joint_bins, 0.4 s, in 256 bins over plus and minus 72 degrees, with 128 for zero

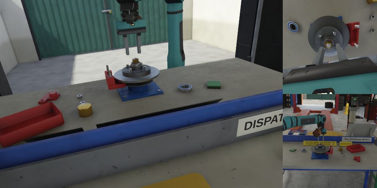R joints 54 -4 98 0 86 138, 390 -445 178, 0 -1 -100, -19 -98 1, 39. Camera 1168 -785 371, -82 38 -42, 45 89 -8

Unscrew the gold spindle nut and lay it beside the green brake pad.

128 128 129 128 128 129 90
